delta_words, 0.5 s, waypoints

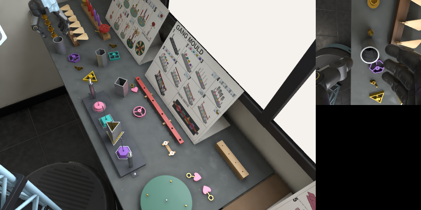R -443 771 946, 3 100 2, 84 -3 54, 57, tips 0 -41 176, 30 39 178, 0 39 178, -30 40 178. Camera 905, 5 82 57, 100 -6 0

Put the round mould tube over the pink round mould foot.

R right 5 down 62 near 1 tipaway 0 open 1t500500500i500500500m500500500r500500500
